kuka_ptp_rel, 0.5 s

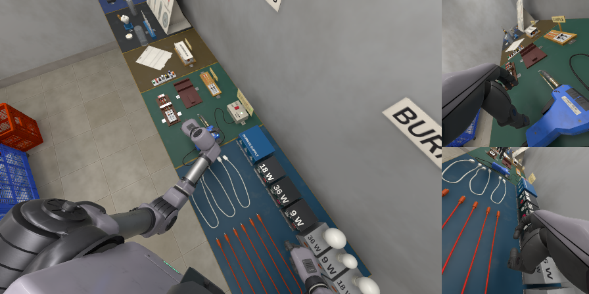R joints -48 32 128 41 -40 -31, 219 -291 93, 4 3 -100, 77 63 5, 10, tips 15 29 109, 22 64 110, 5 44 74, -11 40 66, -27 38 59. L joints 4 -5 81 -50 -70 77, 473 351 97, 7 16 -98, -40 -90 -18, 72, tips 15 -4 124, 24 -90 125, 5 -90 125, -15 -90 122, -37 -91 109. Torso joints 598. Base. Camera 207 29 885, 31 19 -93, 52 -85 0

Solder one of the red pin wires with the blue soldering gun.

R: PTP_REL {A1 -0.24, A2 0.45, A3 -0.01, A4 0.02, A5 0.36, A6 0.27}
R: GRIP(9.8)
L: PTP_REL {A1 -0.09, A2 -0.17, A3 0.02, A4 -0.13, A5 0.02, A6 0.05}
L: GRIP(72.1)
SET_base({forward -14.8, left -39.4, turn_left -0.40})
